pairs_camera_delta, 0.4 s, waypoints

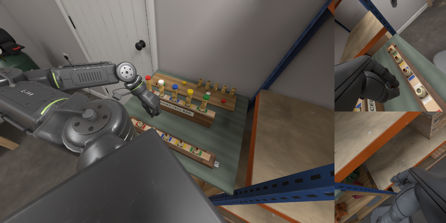R 367 466 261, -63 -20 75, 74 15 66, 81, tips 13 -10 103, 18 89 104, 3 90 105, -11 90 102, -24 88 86. L -66 12 553, 0 60 80, -90 -35 27, 3, tips 13 -30 105, 21 -43 106, 6 -48 106, -8 -35 50, -18 -34 45. Base. Head 53 53. Camera 595, 0 -61 -80

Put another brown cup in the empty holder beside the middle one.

R: position x=+0 y=+0 z=+0 rotation rx=+0.0 ry=+0.0 rz=+0.1 | L: position x=-4 y=+50 z=+31 rotation rx=-0.4 ry=+4.0 rz=+5.9 grip=-3 thumb thumb_x=+0 thumb_y=-8 thumb_z=-2 index index_x=-1 index_y=+3 index_z=-1 middle middle_x=-1 middle_y=+6 middle_z=-3 ring ring_x=+0 ring_y=+1 ring_z=+0 little little_x=+0 little_y=+0 little_z=+0 | base forward=+0 left=+0 turn_left=+0.0
